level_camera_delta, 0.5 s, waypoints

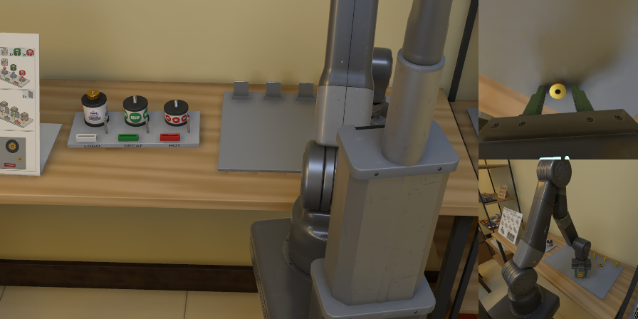R 281 952 1222, 0 100 0, 82 0 58, 46. Base. Camera 975, 1 62 78, 100 -1 0

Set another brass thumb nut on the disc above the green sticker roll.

R501500499500500500460 B500500499
